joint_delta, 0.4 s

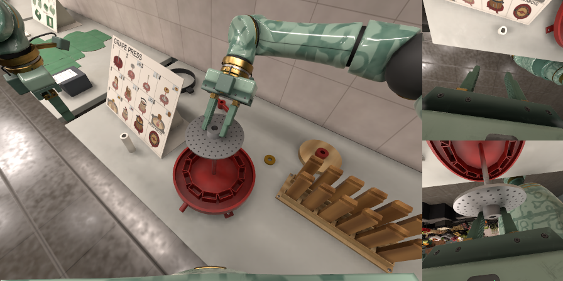R joints 97 17 -101 73 -72 107 -134, 407 -13 1114, -64 35 -69, -48 -88 1, 35. L joints 93 61 -83 92 130 -118 27, 484 373 1107, 0 0 -100, -70 -71 0, 55. Torso joints 406. Base. Head -1 52. Camera 120 -1 1436, 62 -1 -79, -1 -100 0

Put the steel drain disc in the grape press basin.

R491497496494496495494465 L500500500499500500500500 B500500500
